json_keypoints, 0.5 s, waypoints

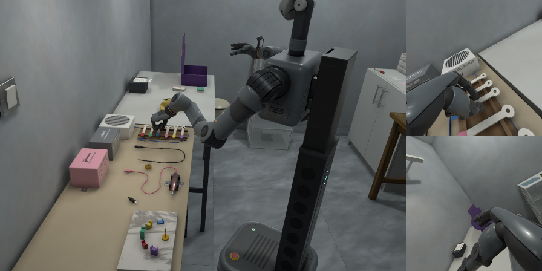R 506 -375 385, 88 40 -26, 43 -90 10, 96, tips 17 -13 122, 29 106 123, 6 107 125, -18 107 121. L 666 76 30, 12 -16 -98, -86 -51 -2, 0, tips 25 -37 124, 25 -61 124, 6 -36 73, -12 -33 68. Camera -317 1295 818, 45 -76 -46, -85 -53 5
{"right": {"points": [400.4, -423.2, 416.1, 480.9, -323.4, 379.9, 531.2, -427.3, 391.0], "thumb": [16.8, -12.7, 121.9], "index": [29.1, 106.0, 123.5], "middle": [5.6, 107.0, 124.6], "ring": [-18.0, 106.8, 121.1]}, "left": {"points": [650.8, 95.9, 147.1, 657.1, 71.1, 29.4, 674.2, 81.4, 29.9], "thumb": [24.9, -37.0, 124.0], "index": [24.8, -60.9, 124.4], "middle": [5.6, -36.3, 73.2], "ring": [-12.5, -33.3, 68.0]}}

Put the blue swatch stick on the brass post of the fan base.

{"right": {"points": [400.1, -423.5, 416.2, 480.6, -323.7, 379.9, 530.9, -427.6, 391.1]}, "left": {"points": [648.8, 100.2, 178.2, 654.1, 75.3, 60.5, 671.7, 85.1, 61.0], "thumb": [25.5, -45.5, 121.4], "index": [24.7, -54.7, 122.2], "middle": [5.6, -35.8, 73.7], "ring": [-13.0, -33.4, 68.7]}}
